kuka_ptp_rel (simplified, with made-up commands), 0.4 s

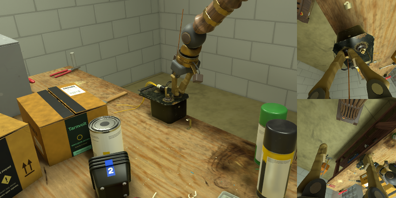R joints 130 11 80 98 128 84 -99, 362 22 379, 0 0 -100, 0 100 0, 100. L joints 115 39 29 89 -60 -28 -6, 561 300 101, 29 -20 -94, 55 84 -1, 9. Torso joints 458. Camera 322 1119 468, 36 -83 -42, -93 -37 -6

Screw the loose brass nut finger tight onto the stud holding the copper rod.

R: PTP_REL {A1 0.05, A2 -0.12, A3 0.03, A4 -0.02, A5 0.03, A6 -0.01, A7 0.10}
L: PTP_REL {A1 1.47, A2 -1.06, A3 -2.50, A4 1.29, A5 -1.08, A6 2.25, A7 4.73}
L: GRIP(24.1)
